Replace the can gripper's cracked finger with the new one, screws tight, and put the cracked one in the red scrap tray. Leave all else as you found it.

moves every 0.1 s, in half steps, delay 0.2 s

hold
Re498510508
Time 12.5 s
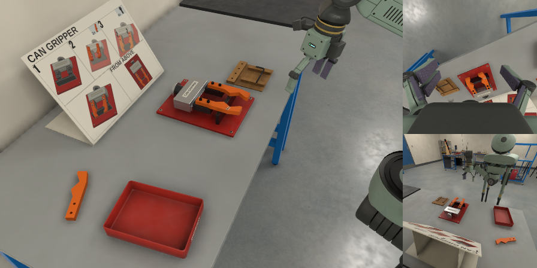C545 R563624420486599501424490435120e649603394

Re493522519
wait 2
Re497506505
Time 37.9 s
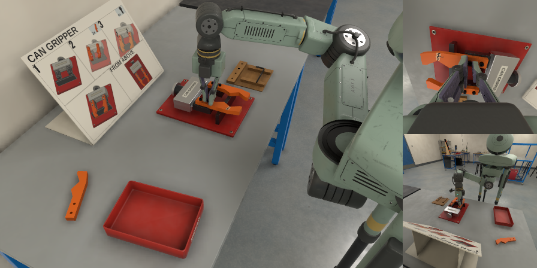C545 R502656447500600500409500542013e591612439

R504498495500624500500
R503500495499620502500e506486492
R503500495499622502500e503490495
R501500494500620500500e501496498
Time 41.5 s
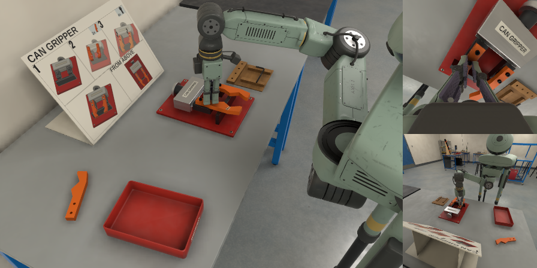C545 R503655446500600500461500592009e591614440

R495498502500394500505e497486496
R498498499500478500500e505468489
R504500497502568501500e512458484
R506502496500612500500e513460482
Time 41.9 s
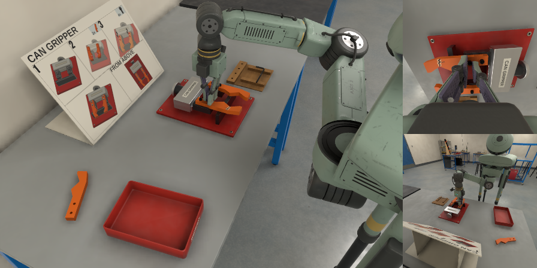C545 R502655447500600500408500539011e591611439

R504500497499620502500
R503500495499622502500e505488494
R503500493500622500500
R501500494500622500500e500500500
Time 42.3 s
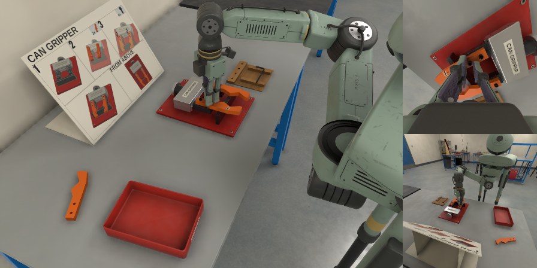C545 R503655446500600500464499593014e593605436

R498500495500620500500e498510504
R496502494499620502500e496506503
R495500496499606502493e496498500
R500498500500522500500
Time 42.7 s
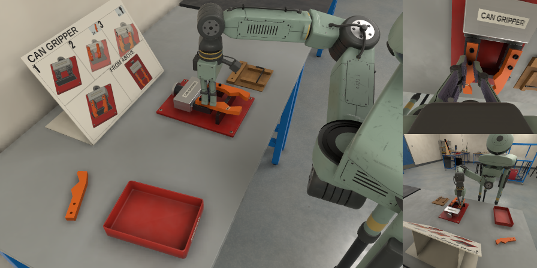C545 R503656445500600501550500586014e593605436

R503498504498434499500
R502498505500388500500e496546518
R502498505500378500500
R501498507500378500497e496524509
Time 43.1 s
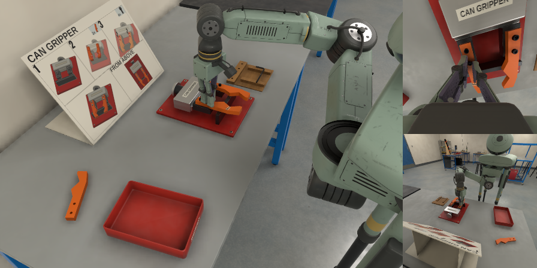C545 R503655445500600500548500588009e592611439

R499498506500380500500e497500501
R497498505502380501500e499492497
R497498505502378501500e499492497
R496498505502380501500e495502502
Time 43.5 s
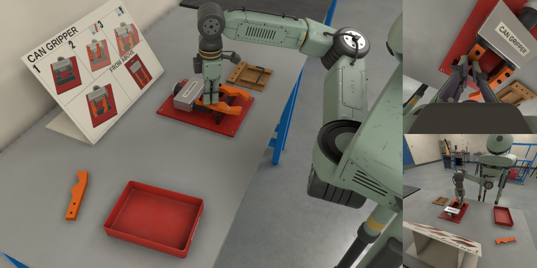C545 R503655446500600500461500592009e591614440

R496498505502390501500e496496500
R496498503500430500500e497488496
R499498502500472500500
hold
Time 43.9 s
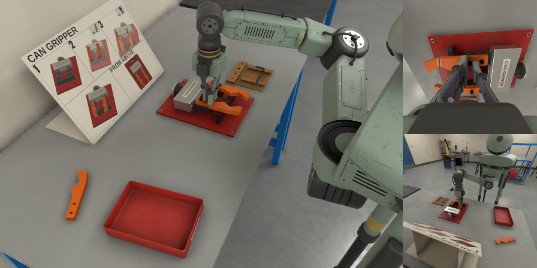C545 R502655447500600500405500531009e590613440

hold
R503498499502552501505
R505500498502602501500e509466486
R504502495500622500500e511456481
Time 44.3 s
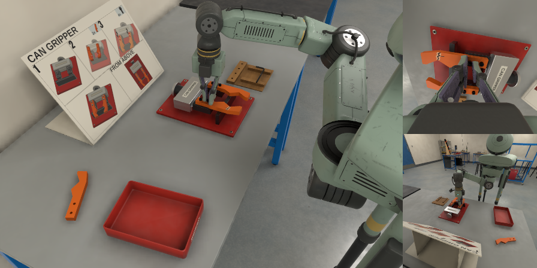C545 R502655447500600500405500531009e591612439

R504500495500620500500
R503500495500620500500e505488494
R501500494499620502500
R499500493497620501500e502502501
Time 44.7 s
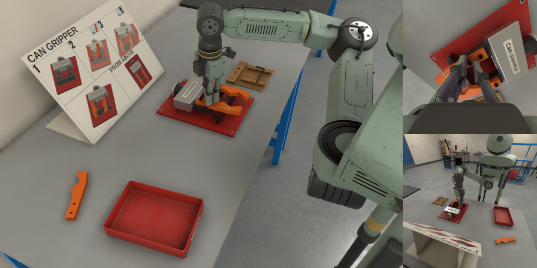C545 R503655446500600501475499597014e593605436

R499500493498622499500e500498500
R498500495500622500500e496502503
R497500496500606500493e496504503
R498500499500524500500
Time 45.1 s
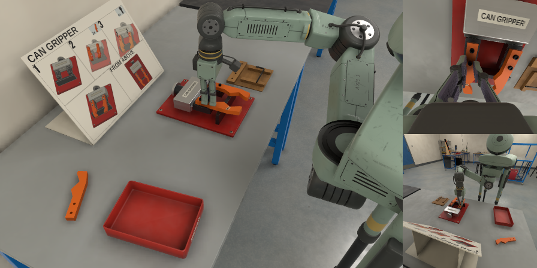C545 R503655445500600500550500587014e592605436

R501500503500432500500
R505498504500388500500e498546517
R502498505500380500500
R502498505500376500497e497514505
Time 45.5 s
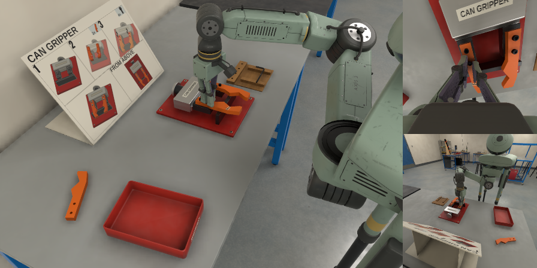C545 R503655445500600500548500588009e592611439

R499498506500378500500e500500500
R499498506500378500500e498496499
R497498505500376500500e496498500
R496498505502380501500e494506504
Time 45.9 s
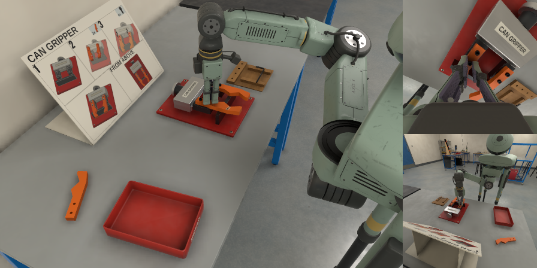C545 R503655446500600500461500592009e591614440

R496498505502388501500e496496500
R496496503502426501500
R499494502e500488496
hold
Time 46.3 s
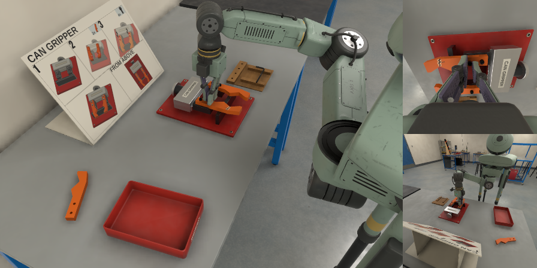C545 R502655447500600500406500533009e590614440

hold
hold
R503498499500550500505
R505500498500600500500e509466486
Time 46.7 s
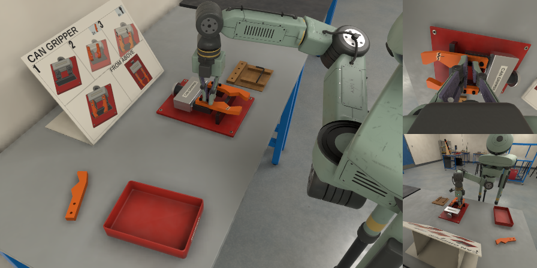C545 R502655447500600500404500528009e591613440

R506502496500622500500
R504502495500622500500e509458482
R503502495500622500500e504482491
R501498494500620500500e504496497
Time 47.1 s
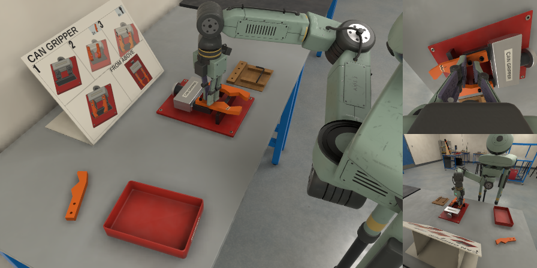C545 R503655446500600500444500583014e592605437

R499500493499620502500e501506503
R499500493499620502500
R498500495500622500500e500500500
R497500496500606500494e494506504
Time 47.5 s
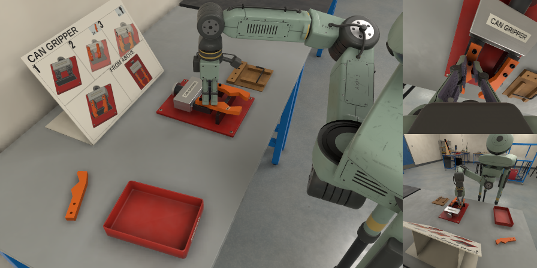C545 R503655445499600500529500596014e593605436

R498500499498524499500
R503498504500432500500
R502498505500388500500e498546517
R502498505500378500497
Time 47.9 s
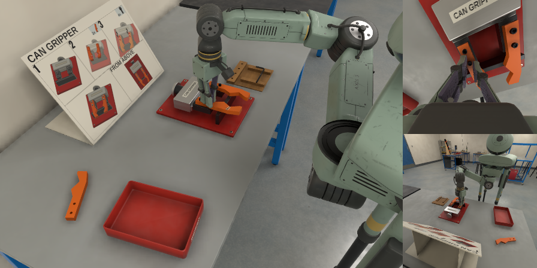C545 R503655444500600500566500575009e592609438

R501500507500376500500e497514505
R499500506500378500500e498496499
R497498505503378499500e496498500
R496500505501380498500e495502502
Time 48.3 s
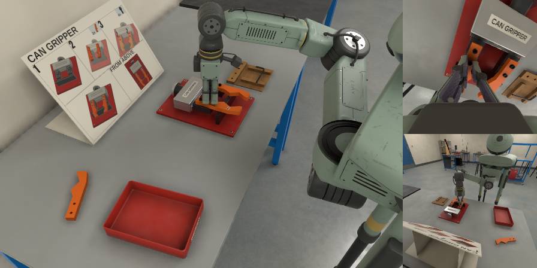C545 R503655446499600500482500598008e592614440

R496500505500380500500e494506504
R496500505500386500500e498494499
R496498503500428500500
R500496500500472500500e502490496
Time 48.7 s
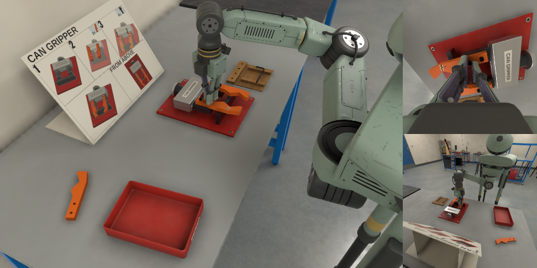C545 R502655447500600500408500540008e590614440

R500496500
R500498500
hold
hold
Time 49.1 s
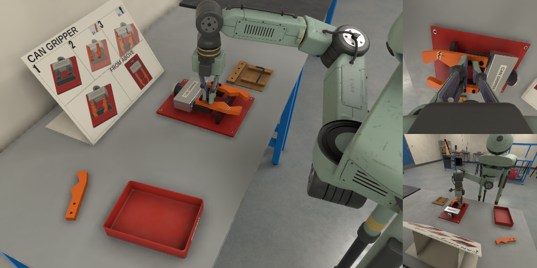C545 R502654447500600500404500528008e590613440

R500490500
R500478500
R500462500
R501454503500504500500
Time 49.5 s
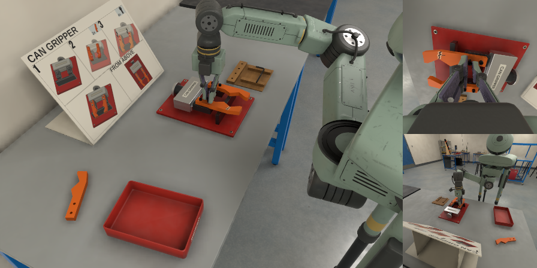C545 R502652447500600500404500529008e590612440

R508462515500526500500e503472488
R516474532500550500500e511470486
R524490547500574500500e518476486
R527502555500588500500e521484488
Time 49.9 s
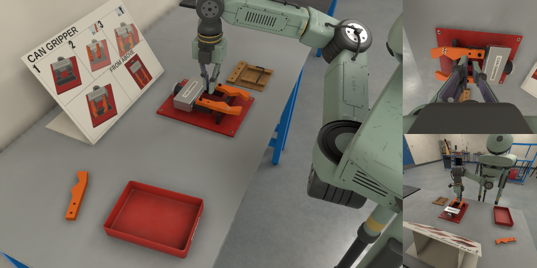C545 R504644450500600500411500546008e590606437

R530510561500596500500e519482487
R530510561500596500500e518482486
R530510561500598500500e513482486
R533508565502602501500e511490492
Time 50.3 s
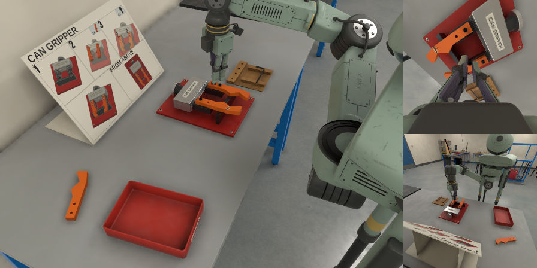C545 R511646464500600499469500595008e594603435

R532508562502600501500e507512503
R531510564500602500500e505512504
R531512564500602500500e499500502
R530510561501598498500e495490497
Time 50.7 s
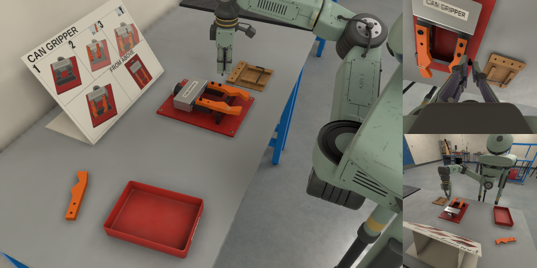C545 R517648476499600500534501594008e596603435

R530516557501592498500e496496498
R526528552500584500500e497502501
R518548537502562501500
R510564525502540501500
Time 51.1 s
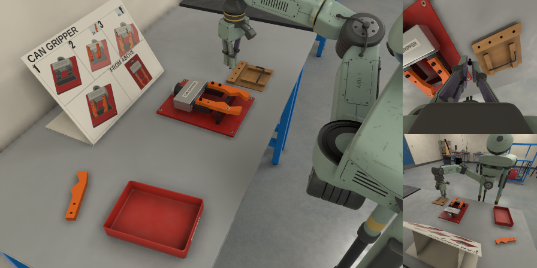C545 R523651488500600499585500552008e595603435

R506556512500518500500
R503538504500506500500
R500516500
R500504500
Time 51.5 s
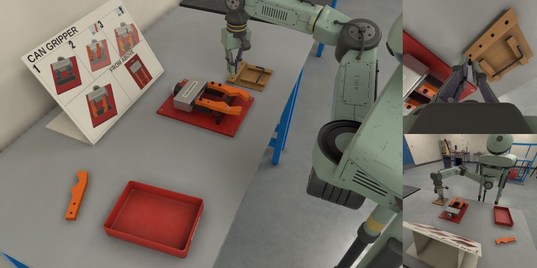C545 R525663492500600499594501535008e596608436

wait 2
R499500502
R497504505
R496506509501502498500
R497508507
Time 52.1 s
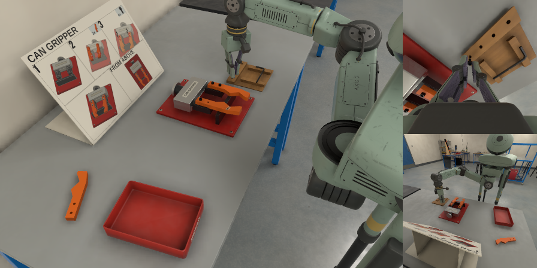C545 R525663492500600500594500535008e596608437

R498510504
R500512500e501498498
R500500500
Re502506501
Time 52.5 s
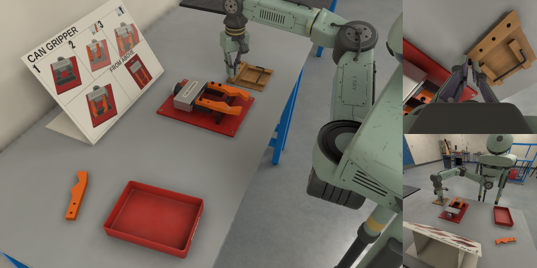C545 R524665493500600500594500534008e595608437

hold
hold
hold
hold
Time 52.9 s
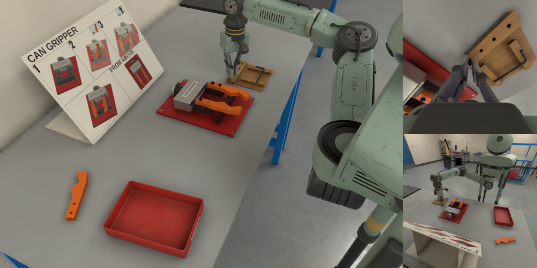C545 R524665493500600500594500534008e595609437

hold
R502502501
R502502501499498502500
R501502503
R499502502
R496504500
R495504497
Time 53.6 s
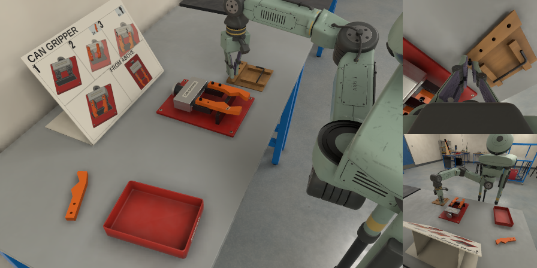C545 R525665494499600500594501535008e595609437

R497504496
R498504495
R502502496
R504502497
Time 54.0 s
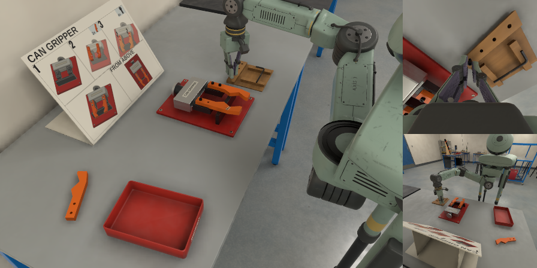C545 R524665493500600500594500535008e595609437

R504502500
R504502502
R501502503
R498500504
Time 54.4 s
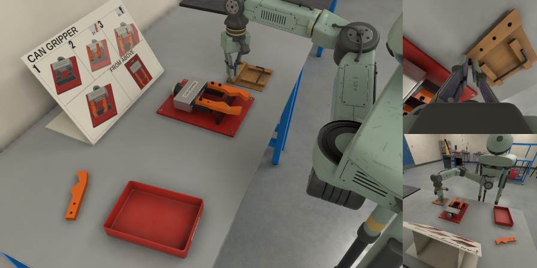C545 R525665493499600500594501535008e596610437

hold
R497500501
hold
hold
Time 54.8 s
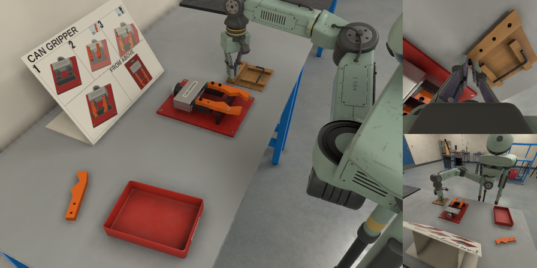C545 R525665493499600500594501535008e595610437

R498502499
R500506500
R500508500
R500510500
R500508500
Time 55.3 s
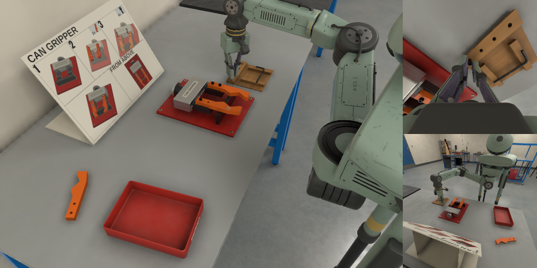C545 R525666493500600500594500535008e596610437

R500510500
hold
hold
hold
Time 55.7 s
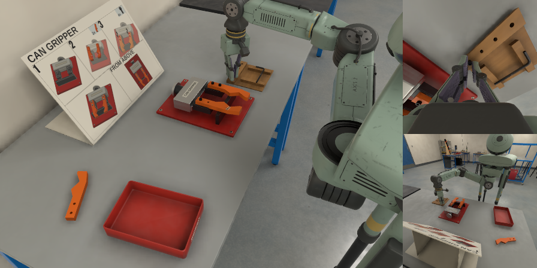C545 R525668493500600500594500535008e596611438

R500502500500500500509
hold
hold
hold
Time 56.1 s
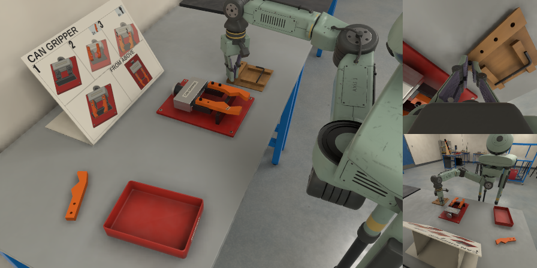C545 R525668493500600500594500535012e596611438

R500492500
R500480500
R498456499e489474495
R496428498500502500500e485462490
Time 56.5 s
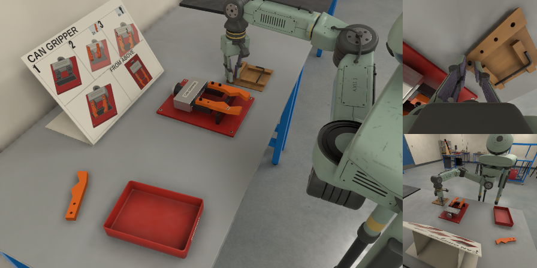C545 R525666493499600500594500535017e596611437

R487418481500518500503e486460489
R472426453500542500500e490474493
R455450427498566499505e494484495
R443472410498582499500e492490498
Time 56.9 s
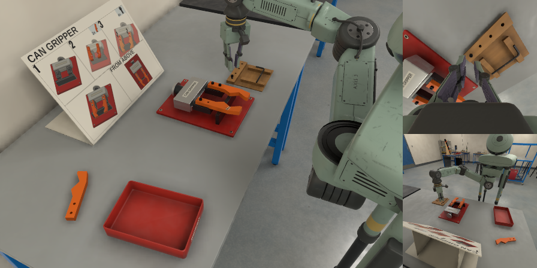C545 R523652490499600500597501526019e594603435

R437484401498590499503e487488498
R436488398500592500500e481492502
R436488398500592500500e472498507
R435488400498592499500e466496506
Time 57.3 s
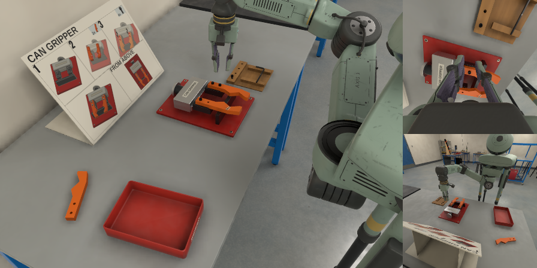C545 R509646469500600501591500459026e591601435

R444500413497582501500e467494504
R456520430499564502500e477494502
R472536453499544502496
R487536481497520501500
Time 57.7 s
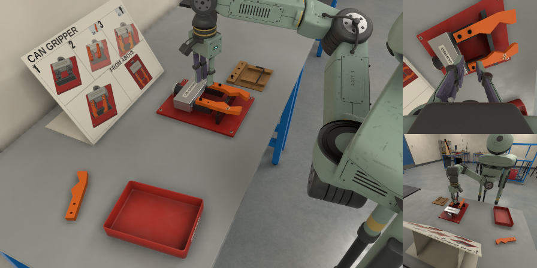C545 R498645451500600501557500418026e585599436

R495526496497506501500
R500512500
hold
hold
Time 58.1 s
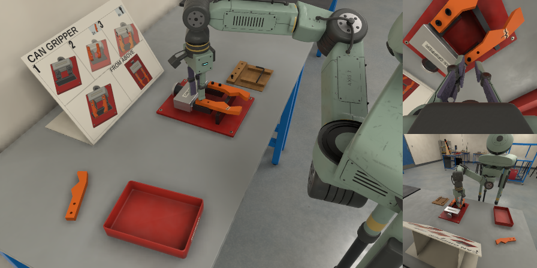C545 R495652447500600500545500411022e584601437

hold
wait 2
R499508502500502500496
R498516504500502500494
R497520501
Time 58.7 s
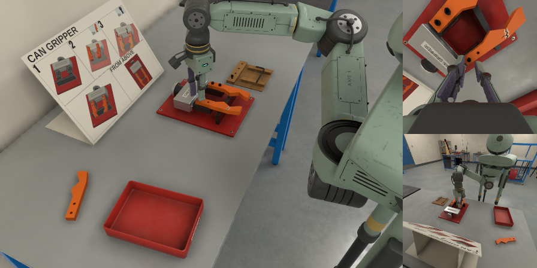C545 R495652447500600500545500411022e584601437

R498518499500500500489
R500512500
hold
hold
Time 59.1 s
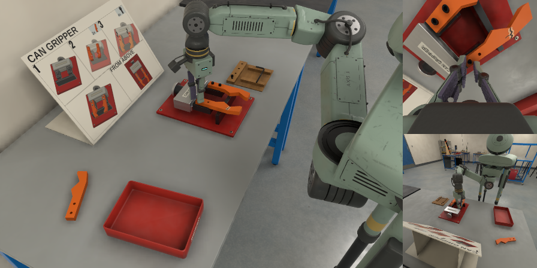C545 R494656447500600500544500410009e584603437

hold
R502502501500500500497
R502502501500492500497
R503502499501450498497e500512504
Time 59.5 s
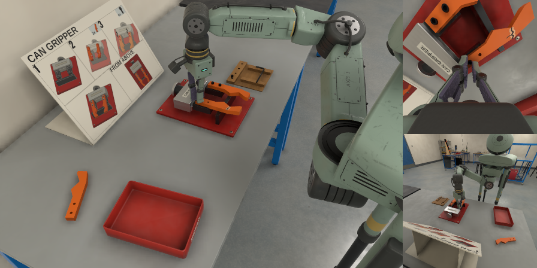C545 R494656447500600500544500410008e584603437

R504502497501406498500
R506502496500384500500e502536514
R505502498500380500500
R507502499500378500500e503538512
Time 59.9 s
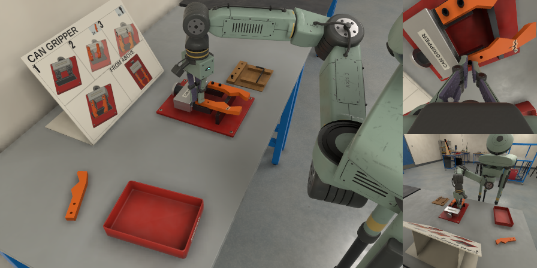C545 R495656447500600500579500439008e584608439

R506502501500378500500
R507502503500378500500e502520505
R507502503500376500500e504502500
R505502504500378500500e501508503
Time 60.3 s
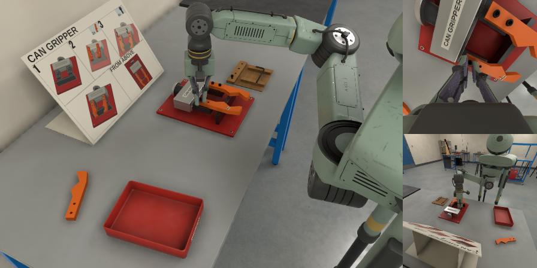C545 R496656447500600500597500524008e585614441

R504502506501376498500e503498499
R504502506501378498500e500500500
R501502507501380498500e501496498
R501502507498378499500e498498499
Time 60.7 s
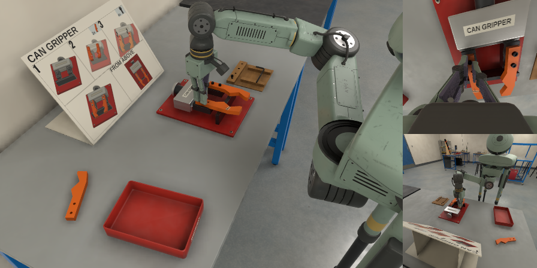C545 R497656448500600501531500595008e586614441

R498502508500378500500e496508503
R497502505500380500500e497500501
R496502505500376500500e495502502
R496502505501380498500e493500501
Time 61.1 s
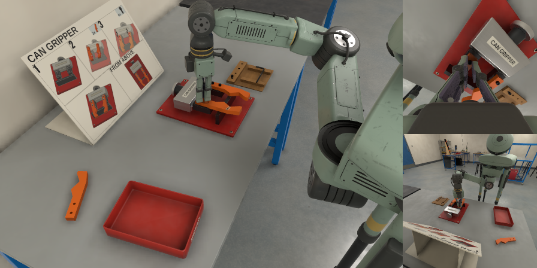C545 R497656449500600500455500589008e585615441

R494502504500378500500e496498500
R495502502500378500500e495504502
R494502499502380501500e496496500
R494502499502378501500e496498500
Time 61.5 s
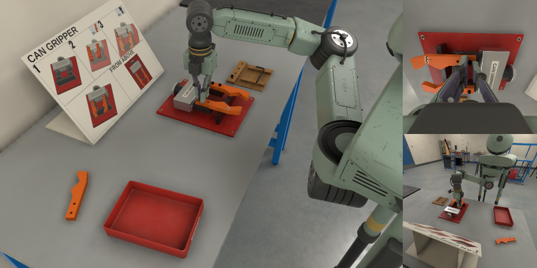C545 R496655450500600500400500509008e584615442

R495504497500378500500e495504502
R495504496500378500500e496498500
R495504496500384500500e497502501
R499504497500430500500
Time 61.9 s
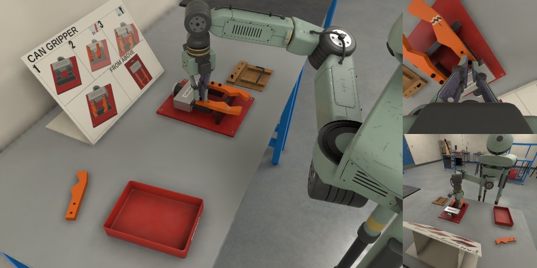C545 R495655449500600500423500436008e583614442

R500504500500474500500
hold
hold
R503504504500552500506e504488495
